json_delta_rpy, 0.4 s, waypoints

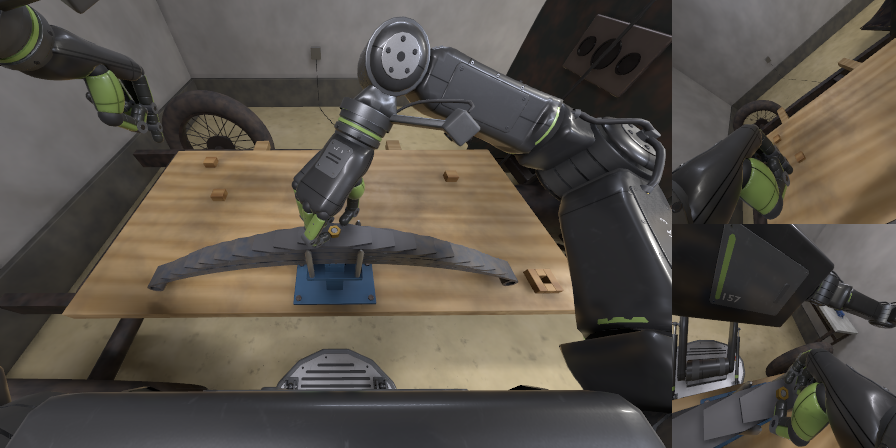R 299 4 186, -1 1 -100, -72 69 1, 13, tips 17 27 106, 17 67 108, 7 44 74, -10 40 66, -21 39 60. L 414 277 280, 0 0 -100, -100 -1 0, 0, tips 21 -44 80, 17 -48 124, 6 -44 74, -10 -40 66, -23 -38 60. Base. Head 0 52. Camera 97 1 466, 61 0 -79, 0 -100 0

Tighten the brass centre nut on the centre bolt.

{"right": {"position": {"x": -1.6, "y": 0.8, "z": -0.4}, "rotation": {"roll": 0.0, "pitch": -0.1, "yaw": 45.9}, "thumb": {"thumb_x": -0.2, "thumb_y": 0.6, "thumb_z": -0.5}, "index": {"index_x": 0.0, "index_y": 0.0, "index_z": -0.1}, "middle": {"middle_x": 0.0, "middle_y": 0.0, "middle_z": 0.1}, "ring": {"ring_x": -0.1, "ring_y": 0.1, "ring_z": -0.2}, "little": {"little_x": -0.6, "little_y": 0.1, "little_z": -0.4}}, "left": {"position": {"x": 0.0, "y": 0.4, "z": -0.2}, "thumb": {"thumb_x": -0.1, "thumb_y": 0.1, "thumb_z": -0.1}, "index": {"index_x": -0.1, "index_y": -0.6, "index_z": -0.2}, "middle": {"middle_x": -0.1, "middle_y": 0.2, "middle_z": 0.5}, "ring": {"ring_x": 0.0, "ring_y": 0.0, "ring_z": -0.1}, "little": {"little_x": 0.3, "little_y": 0.0, "little_z": 0.3}}}
